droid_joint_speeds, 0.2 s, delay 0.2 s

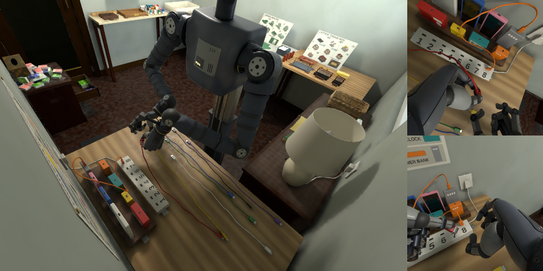R joints 6 38 -68 122 -41 -80 137, 402 -113 144, 57 39 -72, 67 -73 14, 18, tips 16 24 107, 17 70 107, 6 44 74, -10 40 66, -21 39 59. L joints 17 15 -49 113 17 -81 117, 421 -59 171, -1 -80 -60, -62 -47 63, 0, tips 15 -36 125, 16 -55 126, 7 -45 63, -10 -43 56, -22 -42 51. Torso joints 886. Base. Camera 708 497 856, -56 -42 -72, -69 71 12

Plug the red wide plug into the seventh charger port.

[0.16, 0.31, -0.02, -0.06, 0.08, 0.25, 0.03, 0.82, 0.000, 0.000, 0.000, 0.000, 0.000, 0.000, 0.000, 0.000, 0.000, 0.000, 0.000, 0.000, 0.000, 0.000, 0.000, 0.19, 0.06, -0.22, -0.18, -0.14, 0.24, -0.40, 1.00, 0.000, 0.000, 0.000, 0.000, 0.000, 0.000, 0.000, 0.000, 0.000, 0.000, 0.000, 0.000, 0.000, 0.000, 0.000, -0.001, 0.000, 0.000, 0.00]
